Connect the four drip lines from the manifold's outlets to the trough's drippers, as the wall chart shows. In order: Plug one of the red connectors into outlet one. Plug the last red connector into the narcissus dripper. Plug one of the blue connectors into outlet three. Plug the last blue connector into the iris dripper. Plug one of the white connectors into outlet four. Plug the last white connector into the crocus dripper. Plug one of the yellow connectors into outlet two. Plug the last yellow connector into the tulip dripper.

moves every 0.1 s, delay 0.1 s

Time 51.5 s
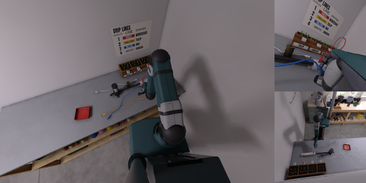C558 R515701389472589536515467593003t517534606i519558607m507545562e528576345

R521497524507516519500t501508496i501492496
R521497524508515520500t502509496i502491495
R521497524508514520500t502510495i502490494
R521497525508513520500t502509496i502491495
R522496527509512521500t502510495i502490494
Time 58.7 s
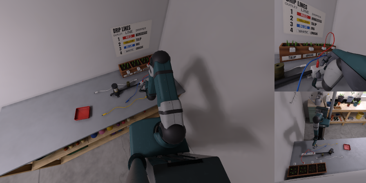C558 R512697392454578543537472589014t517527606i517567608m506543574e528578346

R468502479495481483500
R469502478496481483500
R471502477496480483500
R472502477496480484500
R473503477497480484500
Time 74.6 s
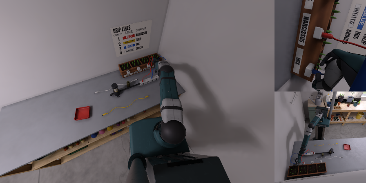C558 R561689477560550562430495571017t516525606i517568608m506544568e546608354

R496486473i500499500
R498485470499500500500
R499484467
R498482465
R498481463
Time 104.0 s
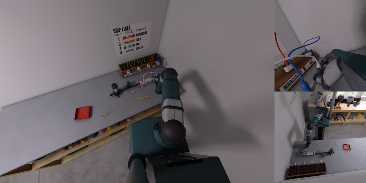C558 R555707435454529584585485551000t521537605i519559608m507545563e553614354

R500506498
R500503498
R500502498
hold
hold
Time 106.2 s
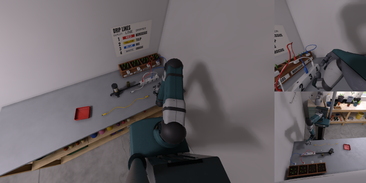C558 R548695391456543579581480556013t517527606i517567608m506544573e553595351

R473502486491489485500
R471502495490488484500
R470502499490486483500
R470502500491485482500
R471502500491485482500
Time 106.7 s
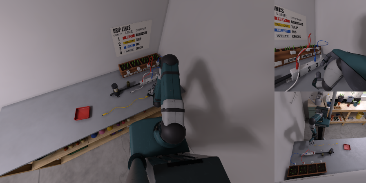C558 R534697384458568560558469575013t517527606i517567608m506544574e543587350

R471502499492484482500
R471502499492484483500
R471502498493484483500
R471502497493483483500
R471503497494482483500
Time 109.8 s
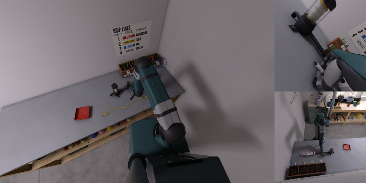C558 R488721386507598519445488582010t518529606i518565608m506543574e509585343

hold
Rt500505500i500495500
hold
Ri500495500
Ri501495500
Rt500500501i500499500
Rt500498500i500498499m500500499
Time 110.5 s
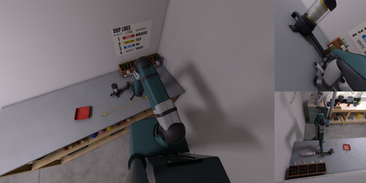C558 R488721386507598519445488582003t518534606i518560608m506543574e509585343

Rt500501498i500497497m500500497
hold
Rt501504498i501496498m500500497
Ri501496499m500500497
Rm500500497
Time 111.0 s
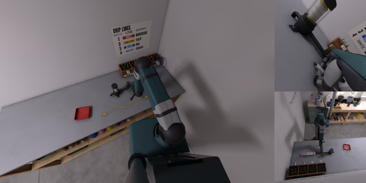C558 R488721386507598519445488582002t518534605i518558607m506543571e509585343

Rt500503499m500500497
Rm500500497
R501500500498502502500m500500497
R502500499495507504500
R502500497492511507500m500500497
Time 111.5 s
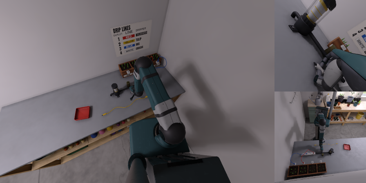C558 R488721386506598518446488583002t518534605i519558607m506544567e509585343

R502500496489515509500
R503500495489517510500
R503500495491519512500m500501499
R503500496493520514500
R503501496496520515500
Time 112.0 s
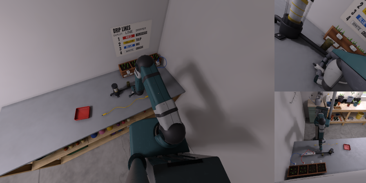C558 R489721383490600500474497596002t518534605i519558607m506544564e511583343

R503501496498519515500
R503501497499519516500
R502502497501519518500t501501499i500497499
R502503497503518519500t501501500i500498500m500500502
R502502498503516518500i500497499
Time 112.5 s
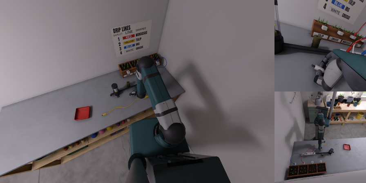C558 R489721381461592505511499599002t518534605i519558607m506545563e511586345

R501503498503513516500
R500503499503509513500t500502499
R500502499503506509500t500504499i501495498m500500499
R501502500502503505500
R500502500m500500498
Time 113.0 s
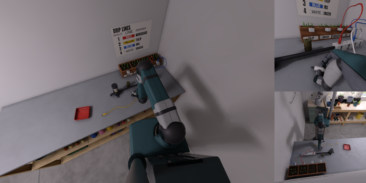C558 R489721381441578521533500594003t518534606i518558608m506545565e511594347

hold
R500502500500500500500
hold
hold
hold
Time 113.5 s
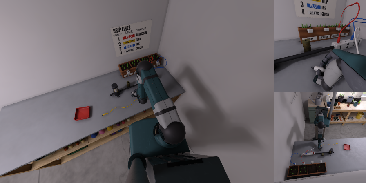C558 R489721382439576522534500594003t518534606i519558607m506545563e511595347

hold
Rt500507497i501493497m500500501
R499500499t500511494i502489494
R500492500t500512494i502488494
R500482501t501512494m500501500
R500471503501499498500t501509496i502492496m500501499
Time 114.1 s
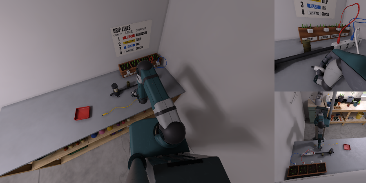C558 R489720381440576522534500594002t518534606i519557607m506545564e511594347

R500463506502497496500t500505497i501495497
R500456510503496494500
R500451513504495493500
R499447515504493491500
R499445516505492490500
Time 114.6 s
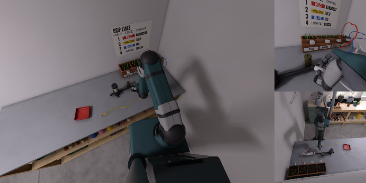C558 R489699386445580523529493596003t518534606i518557608m506545563e515572339

R500445517505492489500
R500447518505492489500
R500453519506492488500
R500462521506491487500
R501474524507490485500
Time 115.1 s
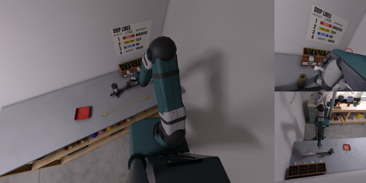C558 R490670396459588524511479597003t518534606i518557608m506545563e522550323

R502485527508489483500
R503493529508488482500t500506497i501494497
R504498529509488481500
R505500529509488481500t500507497i501492497
R505500530509488481500t501508496i502491496
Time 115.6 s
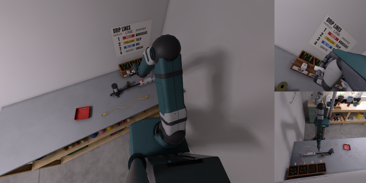C558 R492662410483594531481466592003t518534606i518557608m506545563e524549323

R506500529508488480500t501510496i502490495
R507500529508489480500t501511495i502489494
R507500529509489480500t501512494i502488493
R508501529509489480500
R509503529508489480500
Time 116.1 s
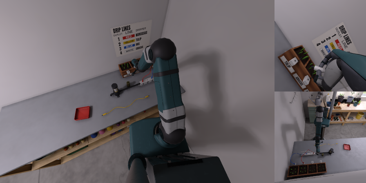C558 R496662427510589545448466578002t518534606i518557608m506545563e524555329

R510503528508490479500
R511504529508490479500
R511506528508490480500
R510512526507491482500
R508518524506493484500
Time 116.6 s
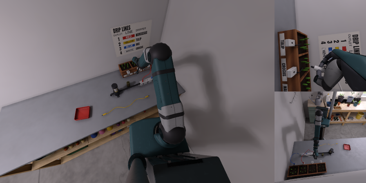C558 R502664444532572562423481562002t518534606i519557608m506545563e524565337

R505523520504495489500
R503525515503497493500
R501522509
R500517505t501510495i502490494
R500509502500500500500t500507496i501493496
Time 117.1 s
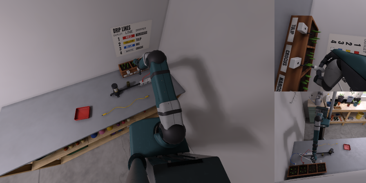C558 R505675454539561569416493554002t518534606i519557608m506545563e524578345

Rt500505497i500495497
hold
hold
R500507499502499499500i501494497
R500514499504498498500
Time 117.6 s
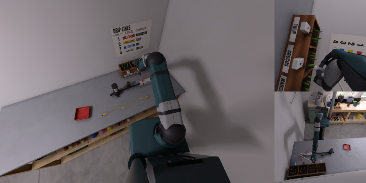C558 R505678455539561569416493554003t518534606i518557608m506545563e523580346

R500518499505498498500
R500518499504499498500
R500514499502499499500
R500509499
R500507499
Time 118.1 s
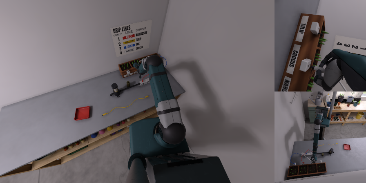C558 R505686454539555574415492551003t518534606i518557608m506545563e523587348

R500505500
R500504500
R500503500
hold
R500501500500500500500t500506497i501493496
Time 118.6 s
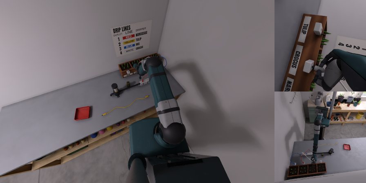C558 R505688454539555574415492551003t518534606i518557608m506545563e522590349

Rt500508497i501492496
Rt500509496i502491495
R500502500t501512494i503488493
R500504500
R500507500499500499500t502514492i503486491
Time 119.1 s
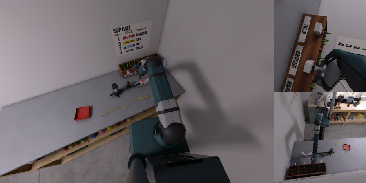C558 R505688454539555574415492551002t517534606i518557608m506545563e522590349

R501509500t502517491i503484490
R501510499t503518489i504482488
R501511498t503520488i504481486
R501513498i504480486
R501515499
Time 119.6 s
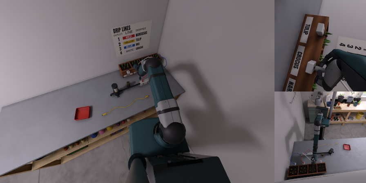C558 R505691455539555574414492551002t516535605i518557608m506545563e522592350

R501515499t505519489
R502513498
R501512498
R501507499
R501502499
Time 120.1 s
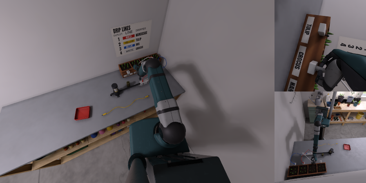C558 R505692455539554574415492551002t515535605i518558608m506545563e522593351

hold
R501502499
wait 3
R500502500t502510495i502489494
Rt499500500i500499500
R500501500t500498500i500502500
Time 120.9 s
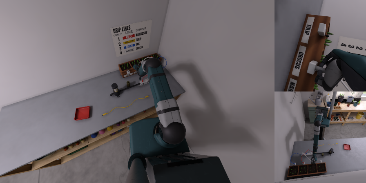C558 R505692454539555574414493551002t515535606i518557608m506545563e522592350

R500501499t500496500i499504500
R498499495500500500500t500491501i499509499m500499503
R495496489500499500500t501491502i499510499m500499506
R495492480t502496500i499506499
R497488474500499500500t502500500i500501500m500500506
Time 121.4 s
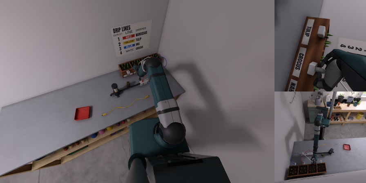C558 R504691452539555574414493550014t515527607i517566608m506544565e522590349

R501484468500499500500m500500505
R505481463m500499505
R509479458
R511477455500500500500
R512476452
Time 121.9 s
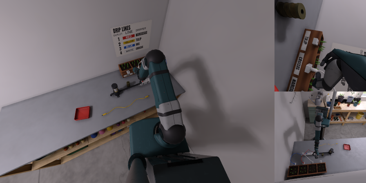C558 R505682433537555575413493549014t517527607i517567608m506543573e522574342

R513476451
R514483451497501501500
R515492452494503503500
R516505455491506507500
R517518457488508509500
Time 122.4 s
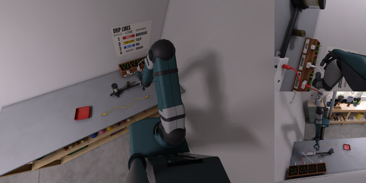C558 R511672406537559572414492550014t517527607i517567608m506543574e525556330

R518528459485510510500
R518534460483512511500
R517537460483514512500
R515536461483514511500
R513533464485514510500
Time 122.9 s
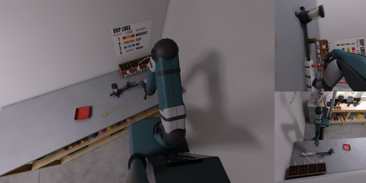C558 R520688382534583545428493569014t517527607i517567608m506543574e527557332

R511527470488512508500
R509520478491509505500
R506513486494506503500
R503506494497503502500
hold
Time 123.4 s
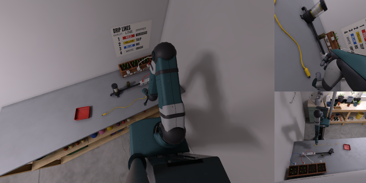C558 R525702366529594521443499582014t517527607i517567608m506543574e529564337

R500500500
hold
R500501500t500499500i500501500
R500509503
R501519506500501500500
R502525508500502501500
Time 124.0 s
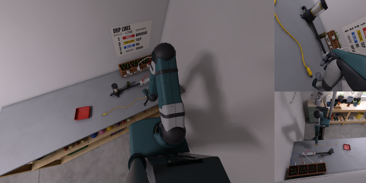C558 R525704366528594520444500583015t517526607i517568608m506543574e529565339

R501526508
R501524506500501500500
R502522504500501500500
R502517503
R502512502500501500500
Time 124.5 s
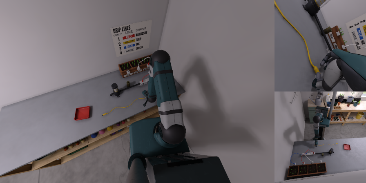C558 R526718370528594518446500584015t517526607i517568608m506543574e529579346

R501507501
R500505500
hold
R500503499
hold
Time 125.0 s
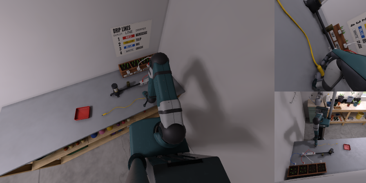C558 R526721371528594518447499585015t517526606i517568607m506543574e529583348

hold
Rt501505500i500496501
hold
hold
Ri501496501
Ri501496501
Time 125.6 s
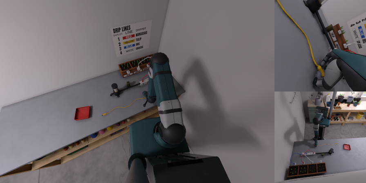C558 R526721371528594519447499585009t517530606i518565607m506543574e529583348

Rt500497500i500496501
Ri500496501
Ri500496501
Ri500496501
Ri500496501
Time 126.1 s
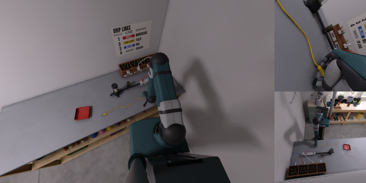C558 R526721371528594519447499585009t517528606i518560607m506543574e529583348

Ri500496501
hold
Rt501502500i500499500
Rt501507498i501495498m500500498
Rt502512496i502491496m500500497
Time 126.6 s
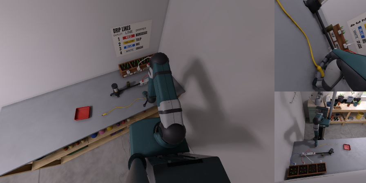C558 R526721371528594519447499585007t517529606i519558607m506543574e529583348

Rt502511496i502490496m500500497
Rt501510496i502490496m500500497
Rm500500497
Rt501510495m500500497
Ri500489495m500500497
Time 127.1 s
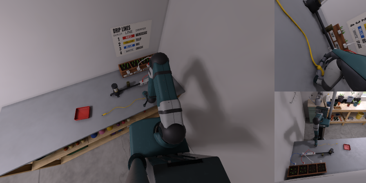C558 R526721371528594519447499585001t518534606i521556606m506543569e528583348

hold
R500499499m500500497
R500489500500500500500
R500480504502502502500
R500476508502505505500t502505497i495492495m500501498
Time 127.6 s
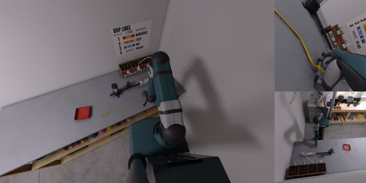C558 R526718371527594519447498585000t517535605i525556607m506543565e529580347

R498479514503509508500t502501499i495494497
R495483521504512512500m500501498
R493486526505514515500i501494497m500501499
R493489528506516518500
R493491530506516519500t500504497i501493496
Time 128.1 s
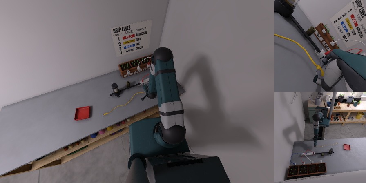C558 R523708381511597522469482593003t519534606i519557608m506545563e530573343

R493491530506516520500t500505497i501491495
R494490528507515521500t501506496
R497490526507515520500t501507496i502489494
R501489522506514520500t501508495i502488493
R505488519507515521500t501509495
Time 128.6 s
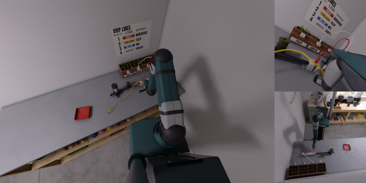C558 R519702397482592534507467594002t519534606i518557608m506545563e531576345

R509487516507515521500
R512487513507514521500i496489492
R513486512507513521500
R514486513507513522500
R513489514508512522500
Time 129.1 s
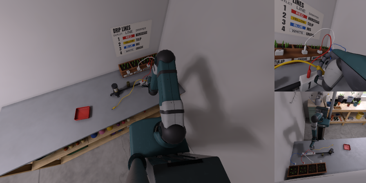C558 R523694406458574552545467583002t517534606i520557608m506545563e535578347

R512493515508511522500
R509500516508510523500
R507506519508508524500t502507496i501490494
R506511520508507522500t502508496i501489493
R504513518507505519500t502507496i502490494
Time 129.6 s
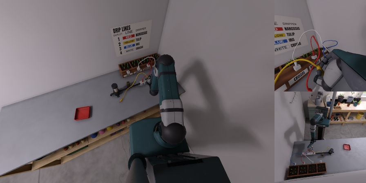C558 R527692416443543570571482568002t518534606i518557608m506545563e538588350

R503512514505504515500t502508496i503489493
R502508510504502511500i503488493
R502504505503501506500t501505497i500491494
R502502502t501502499i496494496
Rt501502499
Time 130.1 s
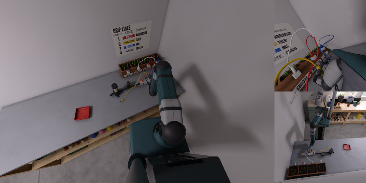C558 R528696422439525576577493564002t519534606i520557608m506545563e538600353

hold
hold
hold
hold
hold
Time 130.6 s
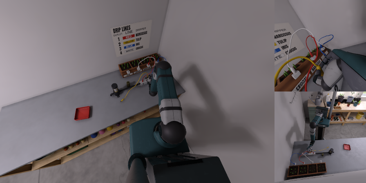C558 R528696422440525576577493564003t520533607i519557607m506545563e539600353

hold
hold
hold
hold
hold
Rt499503498i501494497
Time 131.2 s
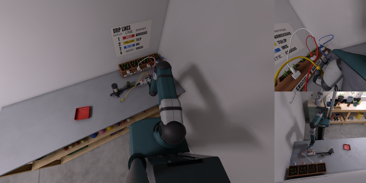C558 R528696422440525576577493564003t520533607i519557607m506545563e539600353

R500504500499500500500
R501511500498500500500
R501514500498500499500
R501513500
R501511500
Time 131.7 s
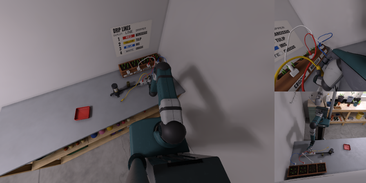C558 R528700422440527575577494564003t519533607i519557608m506545563e539603354

R500509500
R500507499
R500504499499500500500
R500503500t499504498i501493496
R500503500t499505497i502491495
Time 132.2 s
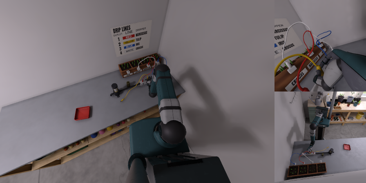C558 R528704423440527575577494564003t519533607i519557608m506545563e539607354

Rt499506496i502490494
Rt499508496
Rt499509496i502488493
R500501500500500499500t500514492i503484489
R500503499501500498500t501517490i504481486
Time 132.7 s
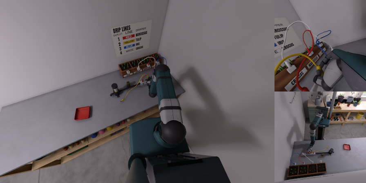C558 R528705422440528575577494564003t519533606i519556607m506545563e539607354

R500504499501500498500t501519489i502480486
R500507499t501520488
R499509498499500499500t501520489i505479485
R499510497
R500512497499500500500
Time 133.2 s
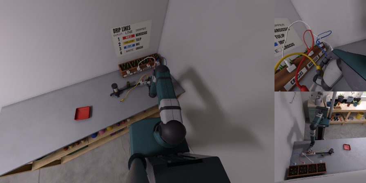C558 R528706423440528575576491564002t520534606i519556608m506545563e539609355

R500512497
R500511496t500520488i504480486
hold
R500509497
R500505498
